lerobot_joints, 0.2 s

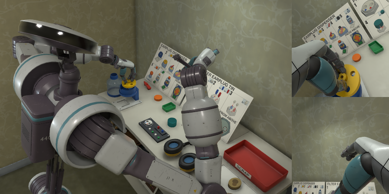R joints 56 35 -18 134 40 -71 71, 641 -71 561, 40 74 -55, 89 -15 43, 119, tips 21 -14 152, 30 130 154, 6 130 155. L joints 49 84 -48 119 48 -50 47, 612 457 212, 9 4 -100, -100 0 -9, 13, tips 21 -37 153, 34 -74 154, 9 -68 154. Torso joints 535. Camera -253 -874 1193, 49 65 -58, 80 -60 0
{"right_j1.pos": 56.3, "right_j2.pos": 34.5, "right_j3.pos": -17.7, "right_j4.pos": 133.5, "right_j5.pos": 40.2, "right_j6.pos": -70.7, "right_j7.pos": 70.6, "right_grip.pos": 100, "right_thumb_x.pos": 21.3, "right_thumb_y.pos": -13.6, "right_thumb_z.pos": 151.9, "right_index_x.pos": 29.9, "right_index_y.pos": 129.6, "right_index_z.pos": 153.6, "right_middle_x.pos": 5.8, "right_middle_y.pos": 130.3, "right_middle_z.pos": 154.5, "left_j1.pos": 49.0, "left_j2.pos": 83.7, "left_j3.pos": -47.5, "left_j4.pos": 118.9, "left_j5.pos": 48.2, "left_j6.pos": -49.9, "left_j7.pos": 46.6, "left_grip.pos": 11, "left_thumb_x.pos": 21.2, "left_thumb_y.pos": -36.9, "left_thumb_z.pos": 153.3, "left_index_x.pos": 34.0, "left_index_y.pos": -73.5, "left_index_z.pos": 154.4, "left_middle_x.pos": 8.5, "left_middle_y.pos": -67.8, "left_middle_z.pos": 154.2, "t1.pos": 534.5}

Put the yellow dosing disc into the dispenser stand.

{"right_j1.pos": 56.3, "right_j2.pos": 34.6, "right_j3.pos": -17.6, "right_j4.pos": 133.6, "right_j5.pos": 40.3, "right_j6.pos": -70.7, "right_j7.pos": 70.6, "right_grip.pos": 100, "right_thumb_x.pos": 21.2, "right_thumb_y.pos": -13.5, "right_thumb_z.pos": 151.9, "right_index_x.pos": 30.0, "right_index_y.pos": 129.5, "right_index_z.pos": 153.6, "right_middle_x.pos": 5.7, "right_middle_y.pos": 130.2, "right_middle_z.pos": 154.5, "left_j1.pos": 50.2, "left_j2.pos": 82.3, "left_j3.pos": -47.5, "left_j4.pos": 111.4, "left_j5.pos": 60.0, "left_j6.pos": -49.3, "left_j7.pos": 33.7, "left_grip.pos": 0, "left_thumb_x.pos": 22.2, "left_thumb_y.pos": -51.9, "left_thumb_z.pos": 149.3, "left_index_x.pos": 32.0, "left_index_y.pos": -64.5, "left_index_z.pos": 151.4, "left_middle_x.pos": 8.5, "left_middle_y.pos": -60.8, "left_middle_z.pos": 151.2, "t1.pos": 534.4}
